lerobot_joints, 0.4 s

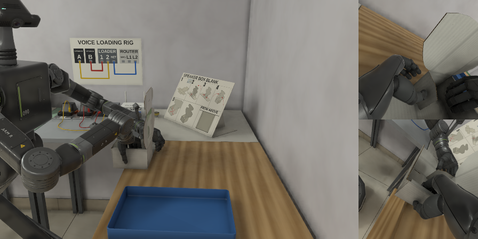R joints 62 20 -67 95 79 -69 -28, 416 50 35, 0 0 -100, -5 100 0, 3, tips 16 42 121, 21 60 124, 4 61 124, -12 62 120, -27 62 109. L joints 20 58 -37 100 134 -21 -2, 479 191 52, 5 -96 -29, -100 -6 1, 43, tips 15 -20 124, 21 -77 125, 4 -79 125, -12 -78 122, -27 -80 109. Torso joints 271. Base. Camera 769 -998 555, -13 94 -31, 99 14 0
{"right_j1.pos": 62.2, "right_j2.pos": 20.2, "right_j3.pos": -66.9, "right_j4.pos": 95.2, "right_j5.pos": 78.5, "right_j6.pos": -69.2, "right_j7.pos": -28.1, "right_grip.pos": 3, "right_thumb_x.pos": 16.3, "right_thumb_y.pos": 42.0, "right_thumb_z.pos": 120.7, "right_index_x.pos": 20.6, "right_index_y.pos": 59.6, "right_index_z.pos": 124.3, "right_middle_x.pos": 4.0, "right_middle_y.pos": 60.8, "right_middle_z.pos": 123.6, "right_ring_x.pos": -12.3, "right_ring_y.pos": 62.1, "right_ring_z.pos": 120.3, "right_little_x.pos": -27.3, "right_little_y.pos": 61.8, "right_little_z.pos": 109.1, "left_j1.pos": 19.8, "left_j2.pos": 58.2, "left_j3.pos": -36.8, "left_j4.pos": 99.6, "left_j5.pos": 134.4, "left_j6.pos": -21.0, "left_j7.pos": -2.1, "left_grip.pos": 45, "left_thumb_x.pos": 14.8, "left_thumb_y.pos": -20.0, "left_thumb_z.pos": 123.8, "left_index_x.pos": 20.9, "left_index_y.pos": -77.0, "left_index_z.pos": 125.2, "left_middle_x.pos": 4.5, "left_middle_y.pos": -78.7, "left_middle_z.pos": 124.9, "left_ring_x.pos": -12.1, "left_ring_y.pos": -77.6, "left_ring_z.pos": 121.8, "left_little_x.pos": -27.3, "left_little_y.pos": -79.8, "left_little_z.pos": 108.9, "t1.pos": 270.7, "forward.pos": 0.0, "left.pos": 0.0, "turn_left.pos": 0.0}

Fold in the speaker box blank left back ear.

{"right_j1.pos": 61.7, "right_j2.pos": 20.0, "right_j3.pos": -67.5, "right_j4.pos": 94.5, "right_j5.pos": 77.9, "right_j6.pos": -68.9, "right_j7.pos": -28.3, "right_grip.pos": 0, "right_thumb_x.pos": 18.1, "right_thumb_y.pos": 59.5, "right_thumb_z.pos": 113.1, "right_index_x.pos": 20.4, "right_index_y.pos": 46.5, "right_index_z.pos": 119.8, "right_middle_x.pos": 4.1, "right_middle_y.pos": 56.5, "right_middle_z.pos": 122.2, "right_ring_x.pos": -12.2, "right_ring_y.pos": 61.9, "right_ring_z.pos": 120.5, "right_little_x.pos": -27.2, "right_little_y.pos": 60.0, "right_little_z.pos": 108.5, "left_j1.pos": 23.9, "left_j2.pos": 55.5, "left_j3.pos": -42.3, "left_j4.pos": 100.7, "left_j5.pos": 130.6, "left_j6.pos": -16.7, "left_j7.pos": 2.0, "left_grip.pos": 30, "left_thumb_x.pos": 15.3, "left_thumb_y.pos": -27.6, "left_thumb_z.pos": 122.9, "left_index_x.pos": 20.7, "left_index_y.pos": -70.6, "left_index_z.pos": 125.0, "left_middle_x.pos": 4.5, "left_middle_y.pos": -73.0, "left_middle_z.pos": 124.7, "left_ring_x.pos": -12.1, "left_ring_y.pos": -69.6, "left_ring_z.pos": 121.8, "left_little_x.pos": -27.3, "left_little_y.pos": -71.8, "left_little_z.pos": 108.9, "t1.pos": 270.3, "forward.pos": 0.0, "left.pos": 0.0, "turn_left.pos": 0.0}
